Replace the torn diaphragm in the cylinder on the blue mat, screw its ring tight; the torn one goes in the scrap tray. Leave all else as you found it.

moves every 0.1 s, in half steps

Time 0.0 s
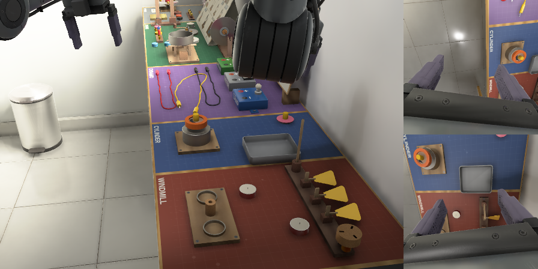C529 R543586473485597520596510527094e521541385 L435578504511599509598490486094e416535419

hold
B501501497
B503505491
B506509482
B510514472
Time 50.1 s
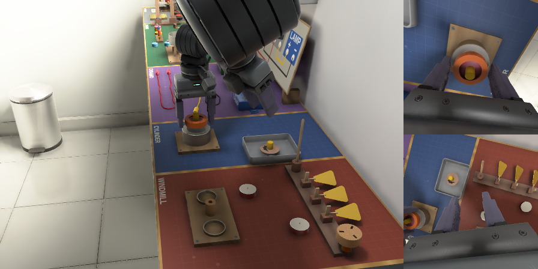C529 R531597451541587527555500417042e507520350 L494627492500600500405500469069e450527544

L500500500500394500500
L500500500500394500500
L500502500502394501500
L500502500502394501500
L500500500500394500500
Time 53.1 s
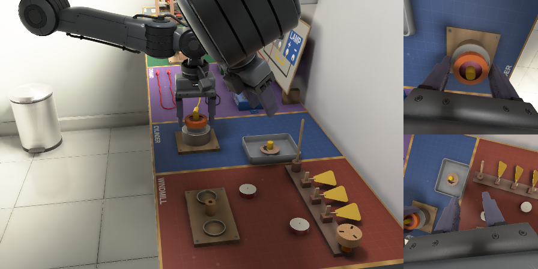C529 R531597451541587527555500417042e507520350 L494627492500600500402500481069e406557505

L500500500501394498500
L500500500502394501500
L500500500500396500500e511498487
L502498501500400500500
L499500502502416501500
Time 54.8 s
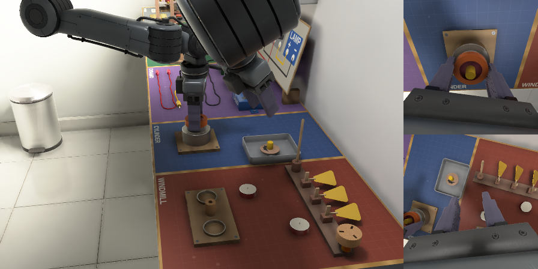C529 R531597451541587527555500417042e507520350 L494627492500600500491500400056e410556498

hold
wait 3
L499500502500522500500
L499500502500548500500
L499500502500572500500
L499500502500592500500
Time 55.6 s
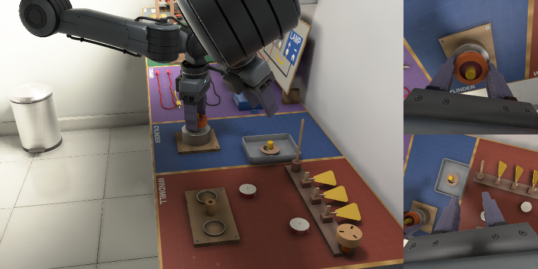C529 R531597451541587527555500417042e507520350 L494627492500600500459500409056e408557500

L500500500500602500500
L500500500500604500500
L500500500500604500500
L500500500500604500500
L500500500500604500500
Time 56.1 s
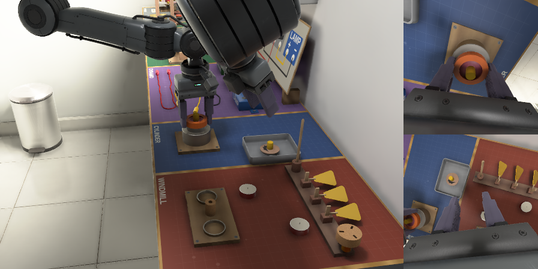C529 R531597451541587527555500417042e507520350 L494627492500600500401500483056e406557505

L500500500500602500500
L500500500500602500500
L498500499500602500500
L497500501500602500500
L497500501500602500500e513498517
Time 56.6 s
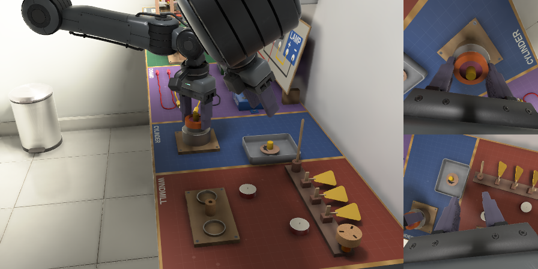C529 R531597451541587527555500417042e507520350 L494627492500600500432500573056e406557509

L497500501500602500500
L497500501500602500500
L497500501500602500500
L497500501500602500500
L497500501500602500500
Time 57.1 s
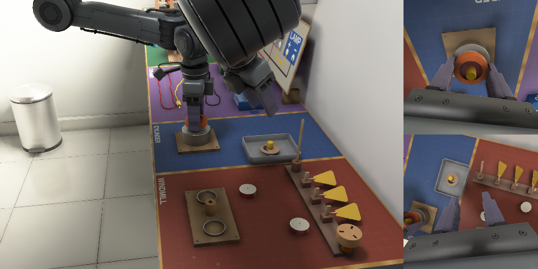C529 R531597451541587527555500417042e507520350 L494627492501600500524500597056e412556514

L499500502499602502500e535488529
L499500502499602502500
L499500502499600502500
L499500502499600502500
L499500502499602502500
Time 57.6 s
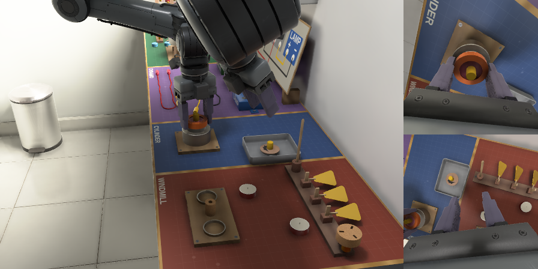C529 R531597451541587527555500417042e507520350 L494628492501600500594499534056e422552524

L499500502499602502500
L499500502501602503500
L499500502502602501500
L499500502502602501500
L501500503502602501500
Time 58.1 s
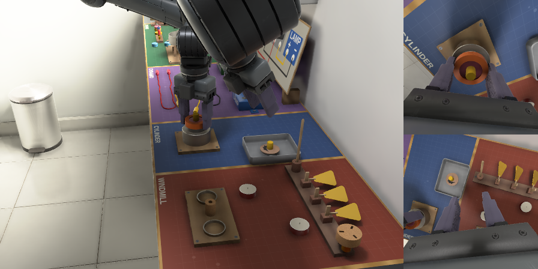C529 R531597451541587527555500417042e507520350 L494628492500600499580499440056e432545534

L501500503502602501500
L501500503502600501500
L501500503502602501500
L501500503502602501500
L501500503502602501500e529474514
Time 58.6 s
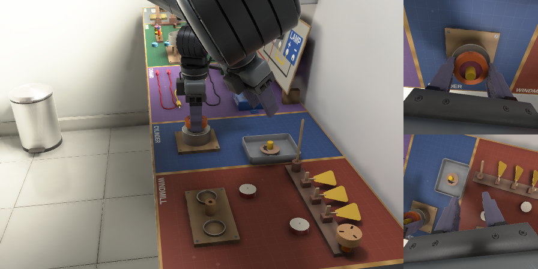C529 R531597451541587527555500417042e507520350 L494628492500600499503499400056e441537541

L501500503503602499500
L501500503503600499500
L501500503503588499500
L502500501500578500500
L502500501500568500500
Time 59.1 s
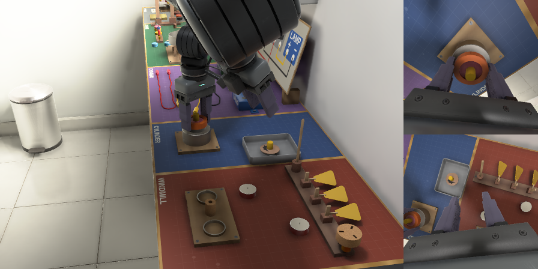C529 R531597451541587527555500417042e507520350 L494628492500600500426500433056e448530543

L499500502500560500500
L500500500498548499500
L501500498498536499500
L501500498500520500500
hold
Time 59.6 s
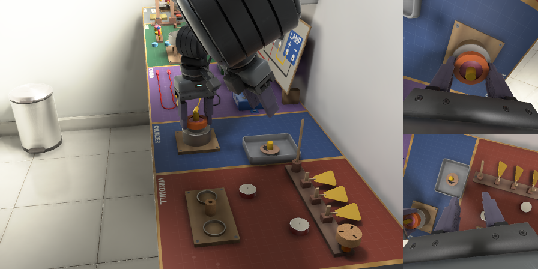C529 R531597451541587527555500417042e507520350 L494628492500600500406500466056e451527544

hold
L500500500500510500522
hold
hold
hold
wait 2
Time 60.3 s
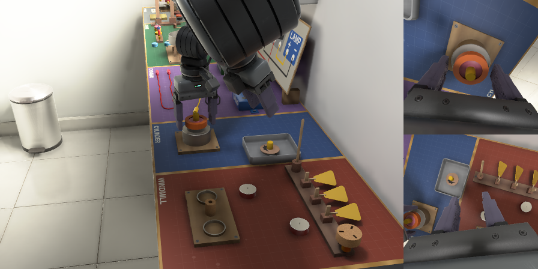C529 R531597451541587527555500417042e507520350 L494628493500600500405500470078e451527544

L500488500
L500466500
L500446500499500491500
L498434499497500478500e471488554
L492434504496500469500
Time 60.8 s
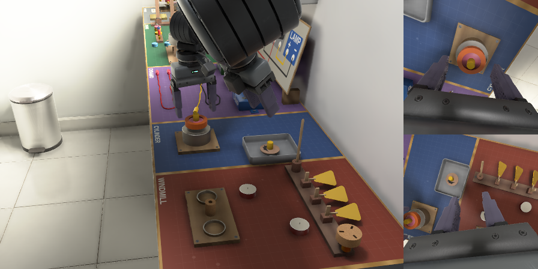C529 R531597451541587527555500417042e507520350 L494617492508600499405507471078e449524551

L486440504495500465500
L480448502494500468500
L478458501496500475500
L484472503497500484500
hold
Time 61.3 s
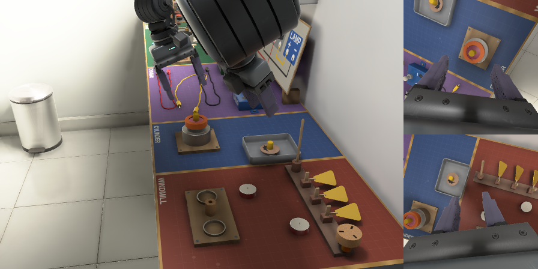C529 R531597451540587527555500417042e507520350 L489604493533594495409530470078e436521566

hold
hold
hold
hold
hold
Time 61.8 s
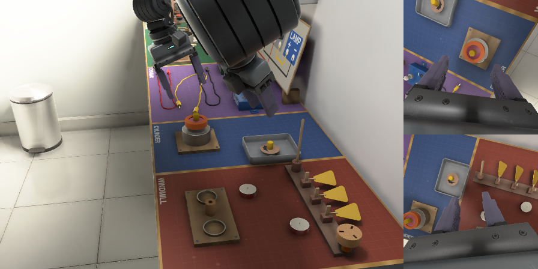C529 R531597451541587527555500417042e507520350 L489604493534594494410530470078e436521566

hold
hold
hold
hold
hold
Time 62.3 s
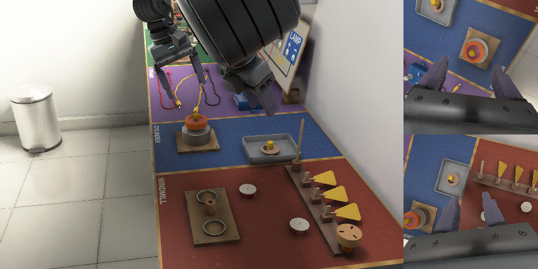C529 R531597451541587527555500417042e507520350 L489604493534594494410530470078e436521566

done
